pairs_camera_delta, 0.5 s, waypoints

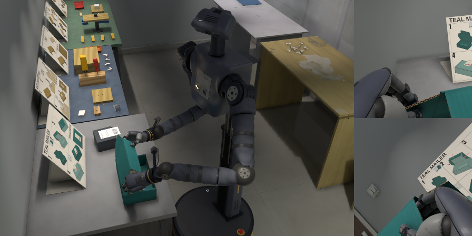R -234 134 1731, -17 52 -84, -95 -32 0, 10, tips 24 37 122, 20 67 125, 4 57 122, -12 64 122, -28 66 110. L -211 289 1555, -35 40 85, 90 -11 42, 0, tips 15 -37 124, 20 -49 125, 4 -52 124, -13 -53 122, -28 -49 109. Base. Camera 1327, -1 -81 -59

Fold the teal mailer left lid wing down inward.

R: position x=-1 y=+1 z=+1 rotation rx=+1.0 ry=-2.2 rz=+3.9 grip=-10 thumb thumb_x=-8 thumb_y=+4 thumb_z=-1 index index_x=+1 index_y=-9 index_z=-1 middle middle_x=+0 middle_y=+3 middle_z=+2 ring ring_x=+0 ring_y=-6 ring_z=+0 little little_x=+0 little_y=-6 little_z=+0 | L: position x=+0 y=+0 z=+0 rotation rx=+0.0 ry=+0.0 rz=-0.2 thumb thumb_x=+2 thumb_y=-18 thumb_z=-7 index index_x=+0 index_y=+9 index_z=-4 middle middle_x=+0 middle_y=+4 middle_z=-2 ring ring_x=+1 ring_y=+4 ring_z=-1 little little_x=+0 little_y=+0 little_z=+0 | base forward=+0 left=+0 turn_left=+0.0
